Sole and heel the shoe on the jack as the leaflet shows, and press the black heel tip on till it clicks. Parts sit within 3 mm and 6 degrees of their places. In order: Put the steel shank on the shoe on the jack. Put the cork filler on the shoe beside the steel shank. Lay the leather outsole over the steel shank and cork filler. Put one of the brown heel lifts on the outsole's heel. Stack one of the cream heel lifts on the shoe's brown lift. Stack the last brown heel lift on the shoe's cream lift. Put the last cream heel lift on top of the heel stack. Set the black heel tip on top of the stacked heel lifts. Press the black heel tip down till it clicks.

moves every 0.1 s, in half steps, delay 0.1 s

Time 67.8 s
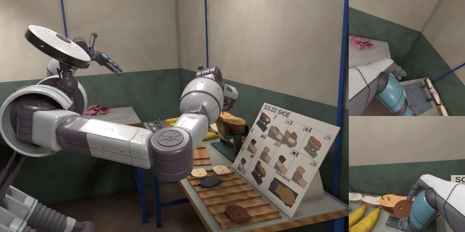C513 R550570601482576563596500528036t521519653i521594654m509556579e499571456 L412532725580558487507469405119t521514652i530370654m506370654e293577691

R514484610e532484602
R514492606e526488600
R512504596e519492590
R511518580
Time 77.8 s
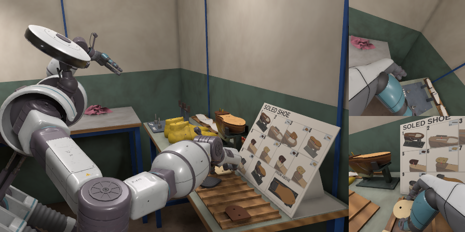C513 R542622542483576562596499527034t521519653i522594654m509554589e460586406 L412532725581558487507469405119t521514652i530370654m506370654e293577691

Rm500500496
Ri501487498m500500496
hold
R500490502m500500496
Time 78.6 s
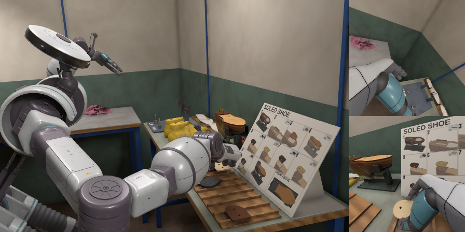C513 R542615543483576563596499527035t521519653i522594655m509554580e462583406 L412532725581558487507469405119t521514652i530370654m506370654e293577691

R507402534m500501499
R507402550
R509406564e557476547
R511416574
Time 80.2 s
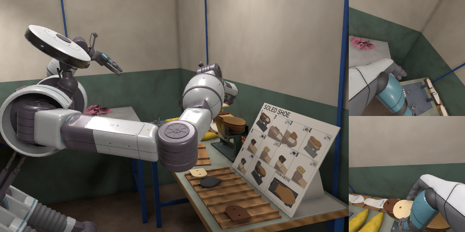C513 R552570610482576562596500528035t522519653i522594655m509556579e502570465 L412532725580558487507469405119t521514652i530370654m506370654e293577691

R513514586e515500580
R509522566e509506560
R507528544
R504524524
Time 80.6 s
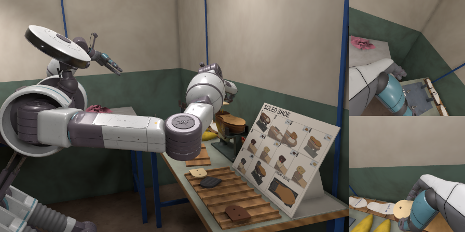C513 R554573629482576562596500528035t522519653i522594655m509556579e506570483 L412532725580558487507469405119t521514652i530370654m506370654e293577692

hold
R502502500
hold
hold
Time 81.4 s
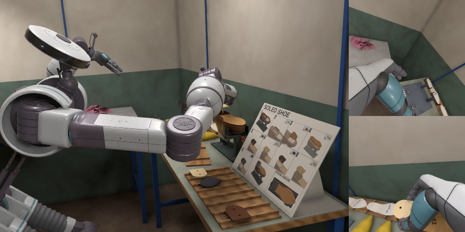C513 R555576631483576562596499527035t522519653i522594655m509556579e506571484 L412532725581558487507469405119t521514652i530370654m506370654e293577691

R500514498
R502514500
R502514500
R500512500
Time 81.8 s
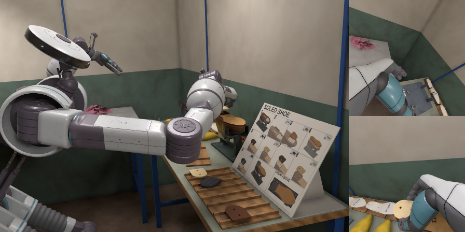C513 R555579631483576563596499527035t522519653i522594655m509556579e505573484 L412532725581558487507469405119t521514652i530370654m506370654e293577691

R500512500
R500510500
R500512500
R500512500
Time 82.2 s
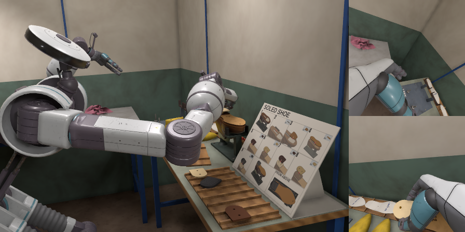C513 R555581631483576563596499527035t522519653i522594655m509556579e505574483 L412532725581558487507469405119t521514652i530370654m506370654e293577691

R500512500
R500508500
hold
hold
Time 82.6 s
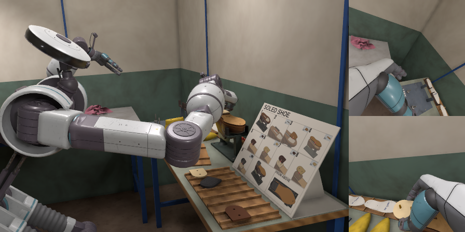C513 R555583631483576563596499527036t522519653i522594655m509556579e505576483 L412532725581558487507469405119t521514652i530370654m506370654e293577691

hold
Rt501508499i501493499
Rt500501500i500499500
Rt500499500i500501500
hold
Rt500499500
Rt500499500i500501500
Rt500496500i500504500
Rt500492500i500509500m500499506
Rt500494500m500500507
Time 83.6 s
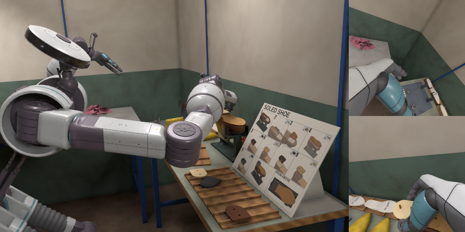C513 R555583631483576563596499527041t521515653i521598655m509556579e505576483 L412532725581558487507469405119t521514652i530370654m506370654e293577691

Rt500497500m500500507
Rm500500507
Rm500499506
Rm500499505
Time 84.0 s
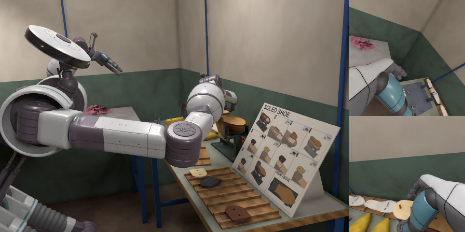C513 R555583631483576563596499527049t521511653i521605655m509555589e505576483 L412532725581558487507469405119t521514652i530370654m506370654e293577691

hold
hold
R498482492e502484492
R498464480498500500500
R497454454494500498500m500500501
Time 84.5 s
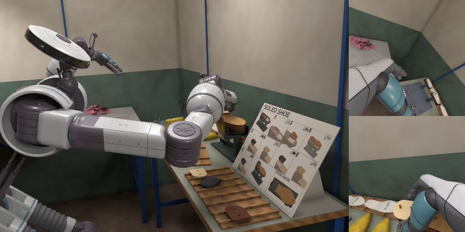C513 R555581630483576563596499527048t521511653i521605655m509554592e505573482 L412532725581558487507469405119t521514652i530370654m506370654e293577692

R495460428488500498500
R492470404486500496500e491466428
R492480392482500496500e487464420
R490492386480500496500e483468418
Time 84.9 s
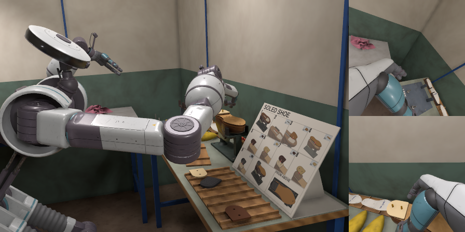C513 R554574617485580557596499527048t521511653i521605655m509554593e504569473 L412532725581558487506469405119t521514652i530370654m506370654e293577691

R490500386478500496500e479476418
R490506388478498494500e475480418
R490510388476498494500e473478422
R490514388474500494500e471478424
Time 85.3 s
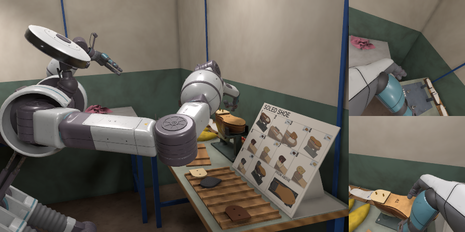C513 R552574594488588546596499527048t521511653i521605655m509554593e500564456 L412532725581558487506469405119t521514652i530370654m506370654e293577691

R490516388474500494500e469478428
R490518390474500494500e467482431
R490518390472498494500e465482433
R490522390472498494500e465486439
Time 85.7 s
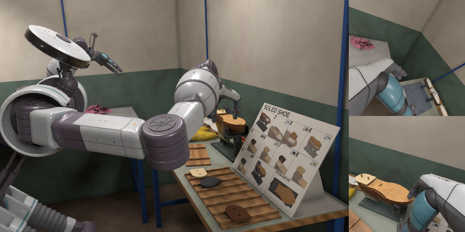C513 R550578570493595530596499526048t521511653i521605655m509554593e493560441 L412532725581558487506469405119t521514652i530370654m506370654e293577691

R490522390472500494500e463486441
R490526390472500494500e461486443
R490526392472500494500
R490530392472500494500
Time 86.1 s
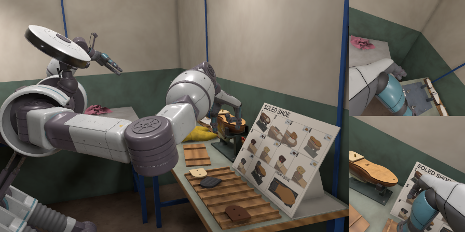C513 R548583544498600509596499527048t521511653i521605655m509554593e483557424 L412532725581558487506469405119t521514652i530370654m506370654e293577691

R490530394472500494500
R490532394472500494500e453494445
R490534394472500494500
R490534394474500492500
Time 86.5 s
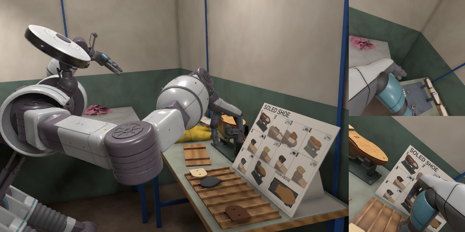C513 R547589524502600493596500527048t521511653i521605655m509554593e476557416 L412532725581558487506469405119t521514652i530370654m506370654e293577691

R490536394476500494500
R490538394476500494500e443504449
R490540396476500494500e441500451
R490544398478500494500
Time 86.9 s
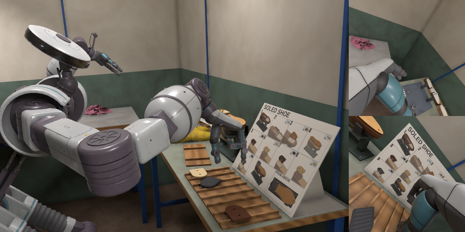C513 R545597499508596473596500527048t521511653i521605655m509554593e462557402 L412532725581558487506469405119t521514652i530370654m506370654e293577691

R490546398478500494500
R490550400480500496500
R492550404482500496500
R493552418486500496500
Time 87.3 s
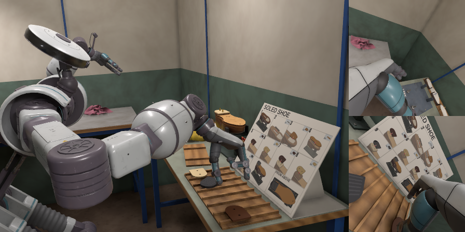C513 R543605480511592461596500527048t521511653i521605655m509554593e452559395 L412532725581558487506469405119t521514652i530370654m506370654e293577691

R493550436488500496500
R493544458492500498500
R496536476
R500522490
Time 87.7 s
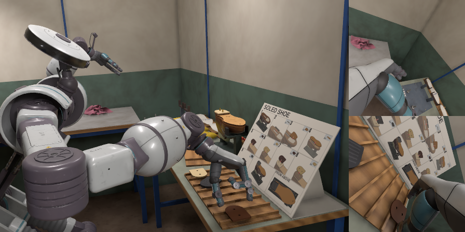C513 R542616465513588453596500527048t521511653i521605655m509554593e442561390 L412532725581558487506469405119t521514652i530370654m506370654e293577691

hold
R500500500
hold
hold
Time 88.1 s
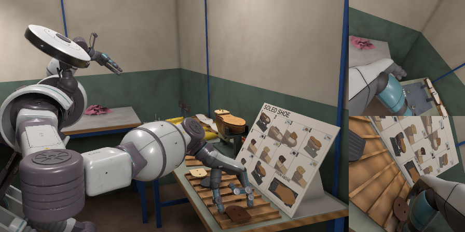C513 R542618465513588453596500527048t521511653i521605655m509554593e442561390 L412532725581558487507469405119t521514652i530370654m506370654e293577691

hold
R502504500498500500500
R504508500
R504512500
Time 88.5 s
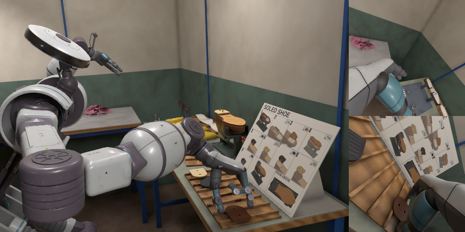C513 R542618465513587453596501527048t521511653i521605655m509554593e442561390 L412532725581558487507469405119t521514652i530370654m506370654e293577691

R502512498
R500512498
R500510500e502494500
R500512500
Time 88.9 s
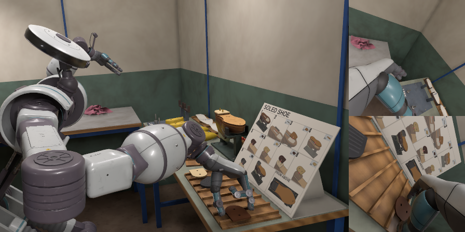C513 R542621464513587453596501527048t521511653i521605655m509554593e442562390 L412532725581558487507469405119t521514652i530370654m506370654e293577691

R502510500498500498500
R500512500
R500508500500500500500
hold
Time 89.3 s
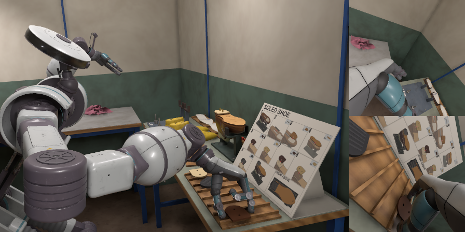C513 R543623464513587452596500527048t521511653i521605655m509554593e443562390 L412532725581558487507469405119t521514652i530370654m506370654e293577692

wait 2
Rt500503500i500497500
Rt500505500i500495500
hold
Rt500504500i500495500
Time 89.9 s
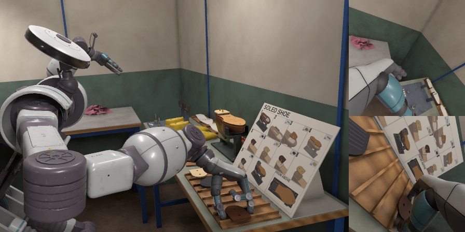C513 R543623464513587452596500527043t521515653i521601655m509554593e443562390 L412532725581558487507469405119t521514652i530370654m506370654e293577692

Rt500504500i500495500
Ri500495500
Rt500504500i500495500
Rt500504500i501495500
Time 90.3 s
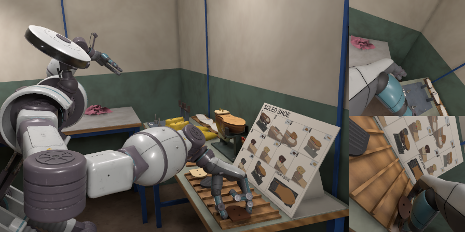C513 R543623464513587452596500527036t521518654i521596655m509554593e443562390 L412532725581558487507469405119t521514652i530370654m506370654e293577692

Rt500501500i500498500
Rt500505499i501494499m500500498
Rt501510499i501490499m500499496
Rt501511498i502488498
Rt501513498i502487498m500500496
Rm500500496
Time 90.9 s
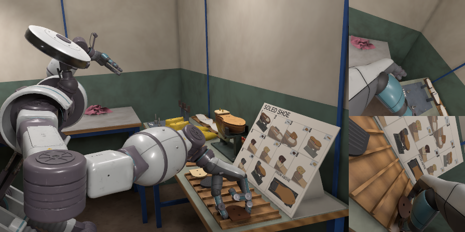C513 R543623464513587452596500527034t522519653i522594654m509553589e443562390 L412532725581558487507469405119t521514652i530370654m506370654e293577692

Rm500500496
Rm500500496
hold
R500492508t501512499m500500496
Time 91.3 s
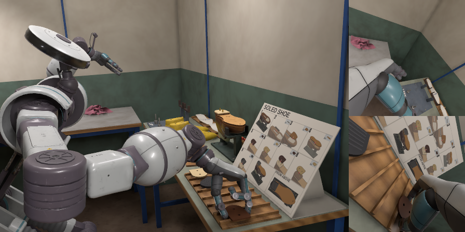C513 R543623464513587452596500527034t522519653i522594654m509554584e443562390 L412532725581558487507469405119t521514652i530370654m506370654e293577692

R502480518
R503466538m500501497
R505458556
R505452576
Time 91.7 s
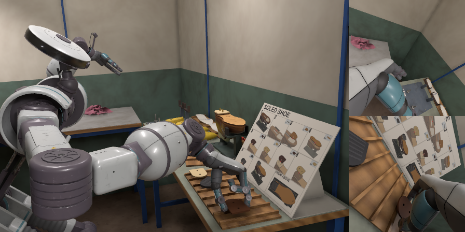C513 R543617471513587452596500527035t522519653i522594654m509554580e448562393 L412532725581558487507469405119t521514652i530370654m506370654e293577692

R507450590t501513499i501488499m500501498
R508452600e581492555
R508452602e585488565
R508452602e583486569
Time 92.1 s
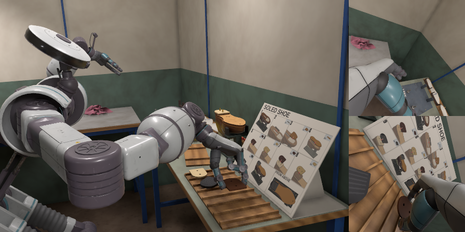C513 R544607490513587452596500527035t522520653i521594655m509555579e464560404 L412532725580558487507469405119t521514652i530370654m506370654e293577692

R508456602e581490575
R508456604e577488577
R508460604e575486585
R508460604e571484587
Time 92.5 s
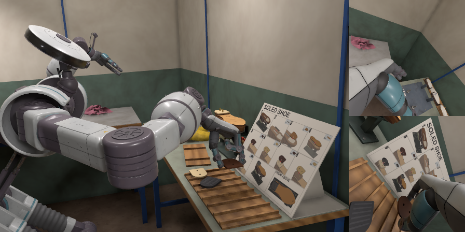C513 R546599509513587452596500527035t522520653i521594655m509555579e476559416 L412532725580558487507469405119t521514652i530370654m506370654e293577691

R508460604e567486591
R508460604e561484591
R506460606e558480597
R506464604e552478597
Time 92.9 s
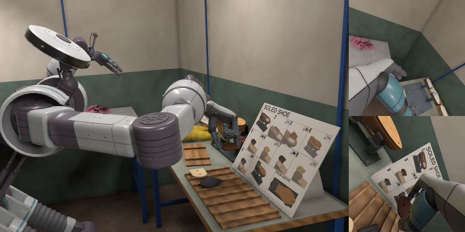C513 R547590533513587452596501527035t522520653i521594655m509555579e493554439 L412532725580558487507469405119t521514652i530370654m506370654e293577692

R508464606e548480601
R508464606e540458597
R506466606e532438595
R508462606e522414594
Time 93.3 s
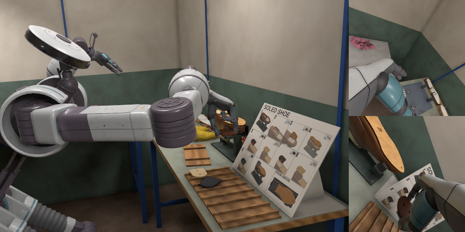C513 R548584551512587452596501527035t522520653i521594655m509555579e500550454 L412532725580558487507469405119t521514652i530370654m506370654e293577692

R506466606e520436600
R506468606e516454600 Le500502500
R506476606e508452600
R510466608e502440602
